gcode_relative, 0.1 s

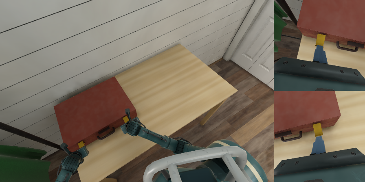R 481 11 145, 50 1 -86, 2 -100 0, 0. L 480 334 141, 51 1 -86, 2 -100 0, 0. Base. Camera 144 47 1006, 51 -19 -84, -48 -87 -9

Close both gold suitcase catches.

T1 G91 G1 X0.0 Y0.0 Z0.0 A0.0 B0.0 C0.0 S1.7
T2 G91 G1 X0.8 Y1.4 Z-1.2 A0.0 B0.0 C0.0 S1.4
